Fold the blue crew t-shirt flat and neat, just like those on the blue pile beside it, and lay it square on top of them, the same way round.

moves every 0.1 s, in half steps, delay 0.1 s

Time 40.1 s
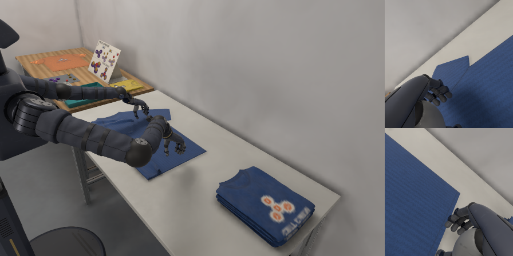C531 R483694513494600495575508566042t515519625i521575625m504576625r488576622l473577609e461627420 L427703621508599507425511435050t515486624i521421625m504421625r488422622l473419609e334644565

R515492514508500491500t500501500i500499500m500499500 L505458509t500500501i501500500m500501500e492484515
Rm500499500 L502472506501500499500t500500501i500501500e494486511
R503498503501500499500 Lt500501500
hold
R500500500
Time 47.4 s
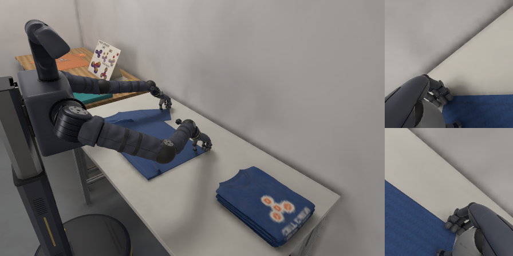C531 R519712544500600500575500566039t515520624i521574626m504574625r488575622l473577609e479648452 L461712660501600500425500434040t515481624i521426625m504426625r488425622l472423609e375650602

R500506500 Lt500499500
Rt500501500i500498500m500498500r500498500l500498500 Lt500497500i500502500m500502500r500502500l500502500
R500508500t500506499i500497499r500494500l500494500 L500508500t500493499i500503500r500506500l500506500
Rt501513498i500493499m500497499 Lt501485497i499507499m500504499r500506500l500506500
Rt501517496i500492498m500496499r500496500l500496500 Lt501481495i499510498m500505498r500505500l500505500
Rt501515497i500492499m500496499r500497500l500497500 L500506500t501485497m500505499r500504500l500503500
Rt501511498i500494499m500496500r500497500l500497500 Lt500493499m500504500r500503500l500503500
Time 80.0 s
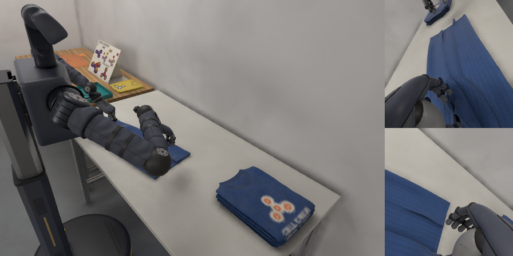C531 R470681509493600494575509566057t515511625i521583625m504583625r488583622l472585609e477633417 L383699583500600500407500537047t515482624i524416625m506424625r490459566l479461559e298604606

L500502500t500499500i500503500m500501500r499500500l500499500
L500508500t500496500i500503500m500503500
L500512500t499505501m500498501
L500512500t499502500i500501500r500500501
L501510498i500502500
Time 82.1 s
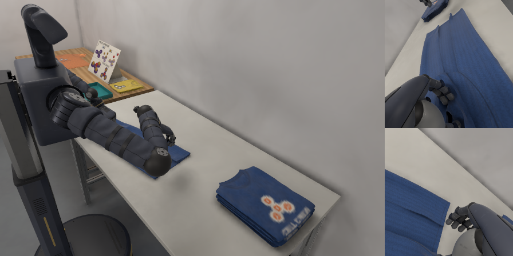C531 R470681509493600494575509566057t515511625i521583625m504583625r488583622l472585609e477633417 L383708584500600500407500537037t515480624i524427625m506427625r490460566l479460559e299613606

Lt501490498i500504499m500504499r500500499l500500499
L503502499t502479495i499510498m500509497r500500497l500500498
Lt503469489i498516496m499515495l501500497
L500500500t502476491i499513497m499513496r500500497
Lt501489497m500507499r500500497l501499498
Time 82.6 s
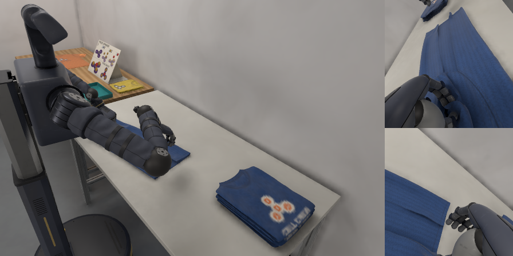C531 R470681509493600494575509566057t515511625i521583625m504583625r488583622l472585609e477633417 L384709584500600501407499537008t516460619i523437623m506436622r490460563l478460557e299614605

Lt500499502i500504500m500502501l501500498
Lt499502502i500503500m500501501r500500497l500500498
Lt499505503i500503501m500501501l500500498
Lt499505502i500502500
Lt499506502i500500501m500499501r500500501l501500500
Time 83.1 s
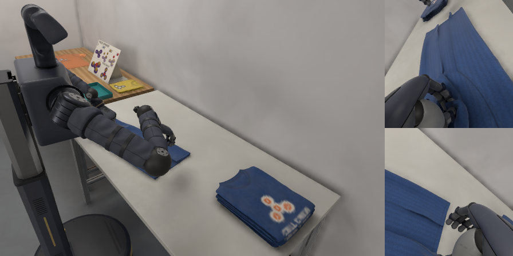C531 R470681509493600494575509566057t515511625i521583625m504583625r488583622l472585609e477633417 L383709584500600501407499537002t516458621i523441624m506441623r490460559l479460554e299614605

Lt499507503i500498501m500498502r500499503l501501503
Lt499508503i501497501m501497502r500501504l500501506
Lt500504502i501500501m501500501r500500506
Lt501495499i500503499m500503499r500500503l500500502
Lt502484495i499508498m499507497r500499499l500499498
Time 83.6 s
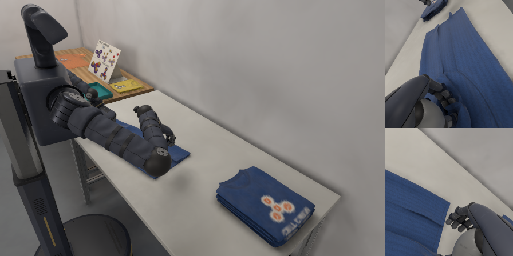C531 R470681509493600494575509566057t515511625i521583625m504583625r488583622l472585609e477633417 L383709584500600501407499537012t515466624i524439625m507439625r490460565l478461559e299614605

Lt503476490i498512496m499511495r500500497l501500497
Lt503477490i498512496m499511495r500500497l501499497
Lt503477489i497513495m500511495r500500497l501499498
Lt503476488r500500497l500500498
Lt503476487i497515494m500511495r500500497l500500498
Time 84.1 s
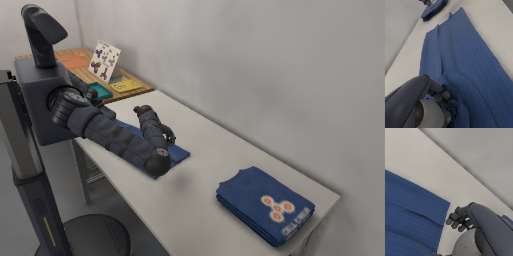C531 R470681509493600494575509566057t515511625i521583625m504583625r488583622l472585609e477633417 L383709584500600501407499537000t516457622i523443625m506445623r490460561l479460555e299614605

Lt503476487r500499497l500500498
Lt503475487m499512494l500499498
Li498516493r500499498l500499498
Lm498512494
Lr499499499l500499499
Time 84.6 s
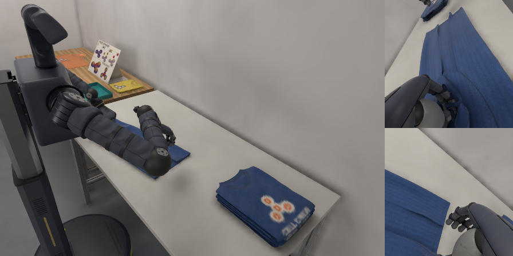C531 R470681509493600494575509566057t515511625i521583625m504583625r488583622l472585609e477633417 L383709584500600501407499537000t518456622i525443625m508445624r490459557l478459552e299614605

hold
Lt502475487i495515494r500499499
Lm500511494r500499499
hold
Li496517493
Lt502475487
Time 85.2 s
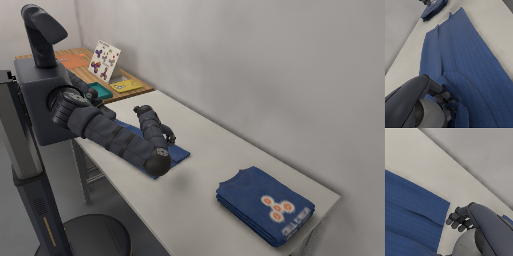C531 R470681509493600494575509566057t515511625i521583625m504583625r488583622l472585609e477633417 L383709584500600501407499537000t517455622i524443625m507447623r490458556l478458551e299614605

Lr500499500
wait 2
L500490500
L500480500
L500476500
L500476500m498512494
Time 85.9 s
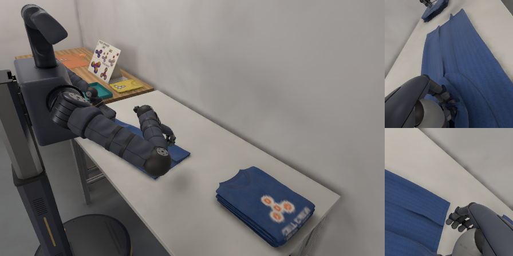C531 R470681509493600494575509566057t515511625i521583625m504583625r488583622l472585609e477633417 L383706584500600501407499537000t517455622i522442625m507447623r490457556l478458551e299612606

L500474500
L500474500498500499500
L500476500
L498476499
hold
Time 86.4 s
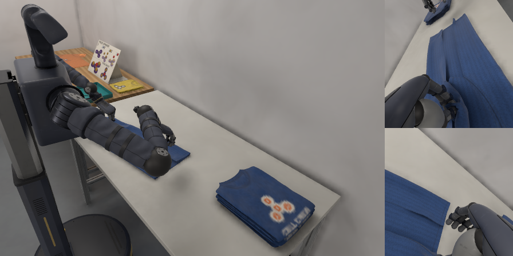C531 R470681509493600494575509566057t515511625i521583625m504583625r488583622l472585609e477633417 L383699584500600500407500537000t517456622i522443625m508447623r490457556l478458551e298606606

L500496500
hold
hold
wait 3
L507480507507500497500
L513462516512500496500
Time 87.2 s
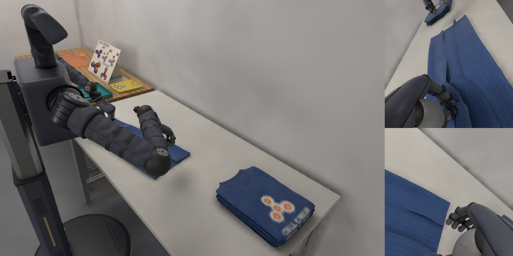C531 R470681509493600494575509566057t515511625i521583625m504583625r488583622l472585609e477633417 L383698584500600500407500537000t517456622i522443625m508447623r490457556l478458551e298604606

L516456520515498496500
L515456517516498494500
L514456519516498494500
L514456519514500493500
L516458520513500494500
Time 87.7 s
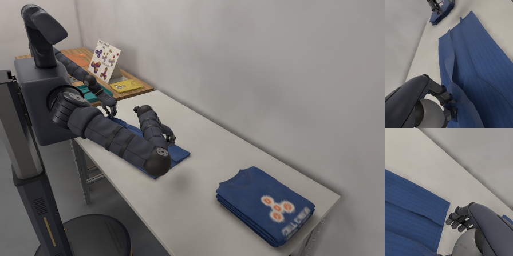C531 R470681509493600494575509566057t515511625i521583625m504583625r488583622l472585609e477633417 L387687589505599513407500536000t517456622i522443625m508447623r490457556l478458551e298596605

L516460520515498496500
L519464522513498494500
L523468527512498496500
L525470531512498496500
L525470531511498495500
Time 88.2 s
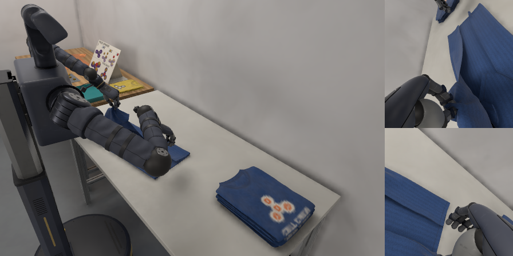C531 R470681509493600494575509566057t515511625i521583625m504583625r488583622l472585609e477633417 L393676595509596526406500535000t517456622i522443625m508447623r490457556l478458551e297592604

L526470529511498495500
L526470529512498496500
L526470529512498496500
L525472531511498495500
L524478528509498497500
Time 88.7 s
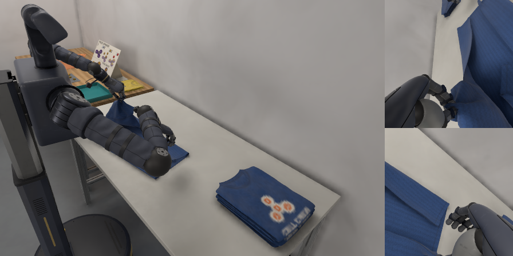C531 R470681509493600494575509566057t515511625i521583625m504583625r488583622l472585609e477633417 L400668604512592536406500533000t517456622i522443625m508447623r490457556l478458551e297595605

L526484527508498498500
L528488526507500497500t502474486
L528490526507500497500
L527488528507500497500
L526488527507500497500
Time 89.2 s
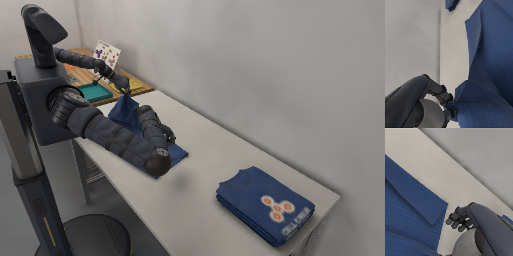C531 R470681509493600494575509566057t515511625i521583625m504583625r488583622l472585609e477633417 L407664612514589543405500532000t517456622i522443625m508447623r490457556l478458551e300606607

L526488527507500497500
L524490526507500497500
L516494516
L507498504503500499500
hold
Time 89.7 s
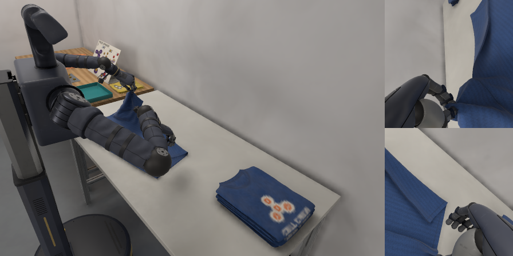C531 R470681509493600494575509566057t515511625i521583625m504583625r488583622l472585609e477633417 L413661619516587547405500532000t517456622i522443625m508447623r490457556l478458551e304616608

hold
hold
hold
hold
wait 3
L511502509497500501500
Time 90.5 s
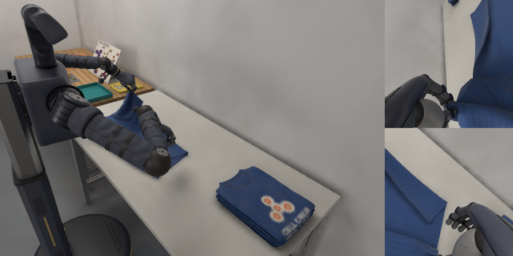C531 R470681509493600494575509566057t515511625i521583625m504583625r488583622l472585609e477633417 L414661619516586547405500532000t517456622i522443625m508447623r490457556l478458551e304616608

L522504522
L528506526496498502500
L529506524
L528504523497498501500
L525504524497498501500
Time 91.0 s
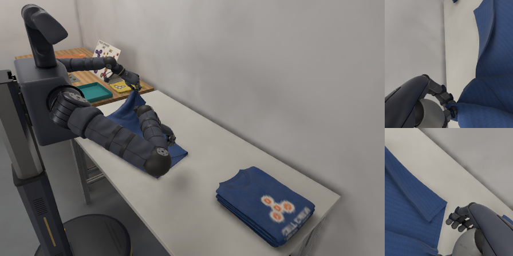C531 R470681509493600494575509566057t515511625i521583625m504583625r488583622l472585609e477633417 L420662624515588545405500532000t517456622i522443625m508447623r490457556l478458551e311625609

L526506522497498501500
L528506523
L528504526497498501500
L527504525
L526504522497498501500
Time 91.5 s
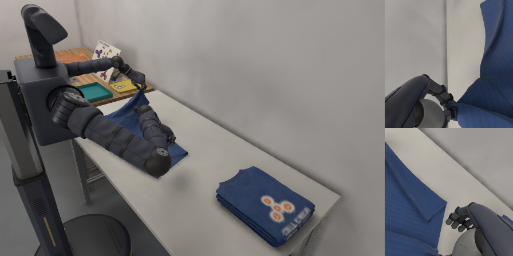C531 R470681509493600494575509566057t515511625i521583625m504583625r488583622l472585609e477633417 L427664631513590542405500530000t517456622i522443625m508447623r490457556l478458551e320632610

L526504522
L528504523497500501500
L526506522497500501500
L516502516
L504500505
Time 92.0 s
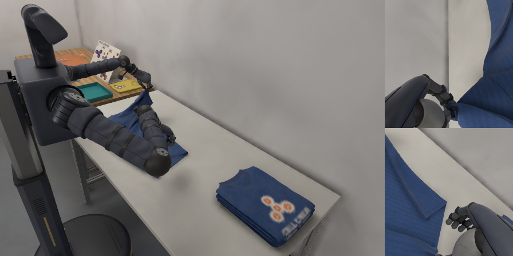C531 R470681509493600494575509566057t515511625i521583625m504583625r488583622l472585609e477633417 L434666637512591540404500530000t517456622i522443625m508447623r490457556l478458551e330636611

hold
hold
hold
hold
hold
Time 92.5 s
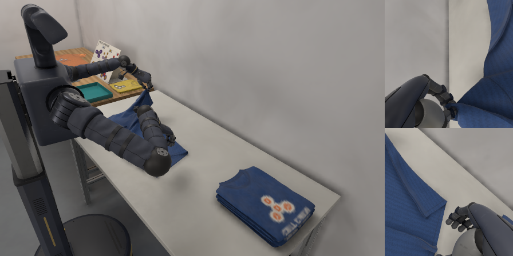C531 R470681509493600494575509566057t515511625i521583625m504583625r488583622l472585609e477633417 L434665637513591540404500530000t517456622i522443625m508447623r490457556l478458551e330636611

hold
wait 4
R501510498501498498500t500497500i500503500m500503500r500503500l500503500 L498498496
R503520499501494498500t500496500i500504500m500504500r500504500l500504500 L494498491
R503526499501492498500t500494500i500506500m500506500r500506500l501502500 L492498487
R504526498501494498500t500496500i500504500m500504500r500504500 L493496488503498499500
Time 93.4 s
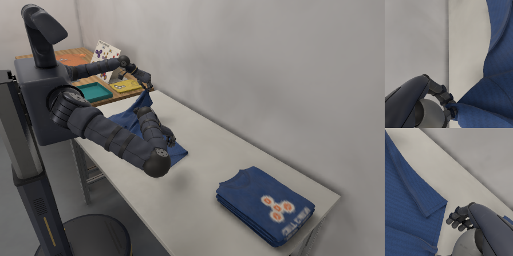C531 R470683509494600494573509567061t515509625i521585625m504585625r487586622l472589609e476634417 L434665636513591540404500530000t517456622i522443625m508447623r490457556l478458551e329636610

R504526498501494498500t500494500i500506500m500506500r500506500l500505498 L493496488
R503524499503492499500l500504499 L493498488
R503524499504492498500t500493500i500506500m500506500r500506500l500506498 L493498488
R504524498502494497500l500504498 L493498488
R504524498501494498500t500494500i500506500m500506500r500506500l500506497 L493498488
